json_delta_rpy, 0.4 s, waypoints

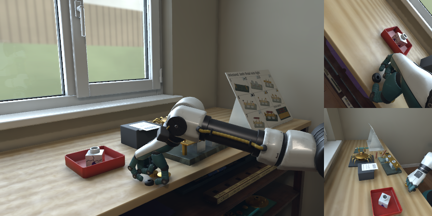R 567 -323 -1, 0 0 -100, 99 -15 0, 21, tips 17 21 107, 17 72 108, 6 43 74, -10 40 66, -21 39 59. Base. Camera 340 273 317, 30 -94 -18, -95 -30 -2

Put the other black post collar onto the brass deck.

{"arm": {"position": {"x": -0.5, "y": -0.9, "z": -5.0}, "rotation": {"roll": -0.1, "pitch": -0.2, "yaw": 0.0}, "grip": 0.17, "thumb": {"thumb_x": 0.1, "thumb_y": 5.1, "thumb_z": -1.2}, "index": {"index_x": 0.1, "index_y": -5.2, "index_z": -0.4}, "middle": {"middle_x": 0.0, "middle_y": 0.1, "middle_z": -0.4}, "ring": {"ring_x": 0.0, "ring_y": 0.1, "ring_z": 0.0}, "little": {"little_x": 0.2, "little_y": -0.1, "little_z": 0.0}}, "base": {"forward": 0.1, "left": 0.1, "turn_left": 0.0}}
